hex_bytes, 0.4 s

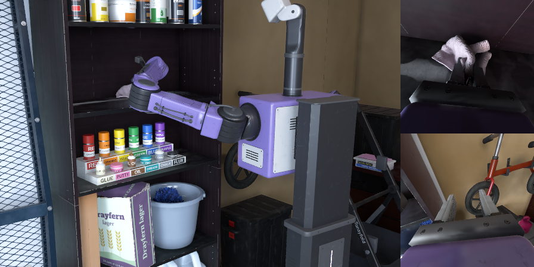R 267 468 1962, -38 0 92, 92 0 38, 55. L -277 247 1915, -51 54 67, 80 0 61, 22. Base. Camera 1422, 0 22 98, 100 0 0

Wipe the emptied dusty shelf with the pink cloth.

8008008008008008006A37DD34C7D481980E7E8DD3800800800
